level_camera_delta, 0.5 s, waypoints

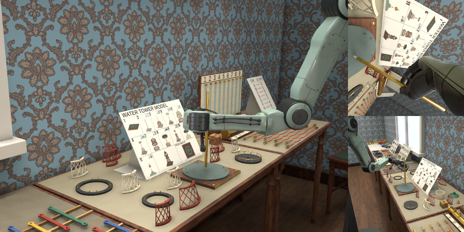R 135 366 1467, 63 21 75, -77 5 63, 6, tips 20 43 149, 31 69 150, 8 68 150, -13 52 67. Base. Camera 1348, 0 22 98, 100 -1 0

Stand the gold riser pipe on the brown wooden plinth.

R501500498500500500494t501517494i499492497m500491496r500500500
